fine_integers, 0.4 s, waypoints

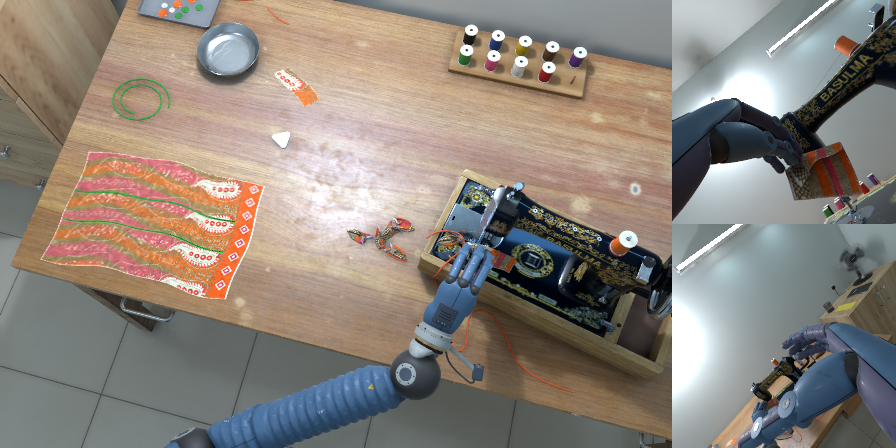R 661 -103 496, 14 99 -6, 99 -14 0, 116, tips 15 -27 139, 23 111 142, 6 111 142, -11 111 137. L 889 376 188, 81 52 -28, -24 -15 -96, 0, tips 15 -39 143, 23 -46 142, 6 -44 143, -10 -42 138. Camera 512 181 1337, 15 31 -94, 86 -50 -2
66078,-10300,49597,-13591,-11823,-12787,11620,1505,-2702,13872,2304,11070,14223,605,11096,14214,-1054,11150,13746,88863,37553,18797,-16742,9227,-6883,0,1469,-3947,14303,2335,-4621,14245,623,-4449,14287,-1035,-4160,13763

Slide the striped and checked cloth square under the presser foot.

66057,-10250,49584,-13601,-11844,-12779,11620,1502,-2701,13873,2305,11069,14224,606,11094,14215,-1056,11148,13747,91325,36473,17350,-16288,9037,-7017,0,1560,-5006,14187,2148,-3969,13958,583,-4093,14091,-1034,-4242,13759
